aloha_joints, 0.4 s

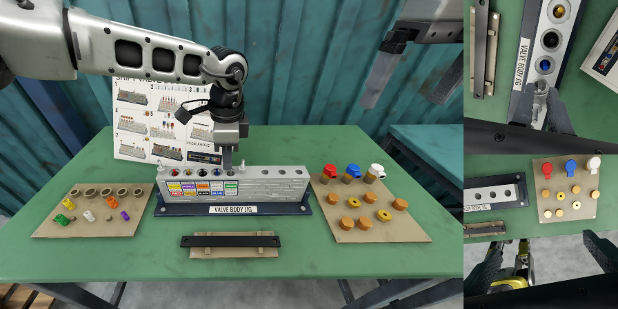R joints -20 122 48 105 -54 103 -142, 350 -307 333, 0 0 -100, 0 -100 0, 110. L joints 114 1 -114 78 -60 74 -29, 447 -45 149, 0 0 -100, 99 -13 0, 18. Torso joints 437. Base. Head -8 40. Camera 124 -12 440, 76 -10 -64, -13 -99 0
[1.993, 0.015, -1.986, 1.362, -1.054, 1.296, -0.514, 0.16, -0.353, 2.130, 0.841, 1.834, -0.939, 1.794, -2.478, 1.00, 0.437, 0.000, 0.000, 0.000, -0.135, 0.696]

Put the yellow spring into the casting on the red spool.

[2.046, 0.210, -2.005, 1.519, -1.071, 1.303, -0.560, 0.31, -0.352, 2.131, 0.842, 1.834, -0.938, 1.794, -2.477, 1.00, 0.437, 0.000, 0.000, 0.000, -0.135, 0.696]
